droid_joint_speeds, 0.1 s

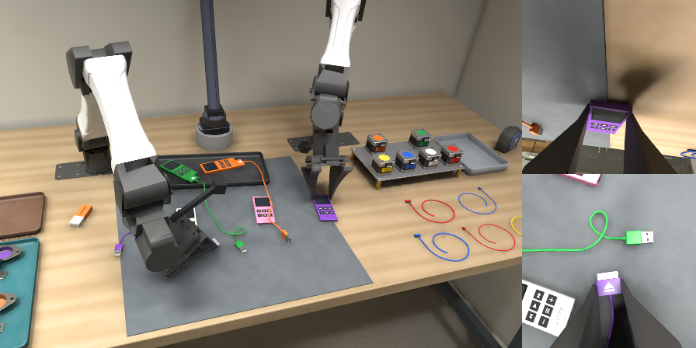R joints 12 35 95 56 59 78, 397 -100 15, -19 49 -85, 93 38 1, 25. L joints 29 -15 146 16 100 16, 306 182 13, 55 -11 -83, 18 98 0, 39. Camera 1041 -236 642, -77 28 -57, 30 95 6

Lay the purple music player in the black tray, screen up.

[0.00, 0.00, 0.00, 0.00, 0.00, 0.00, 0.80, 0.00, 0.00, 0.00, 0.00, 0.00, 0.00, 0.61]
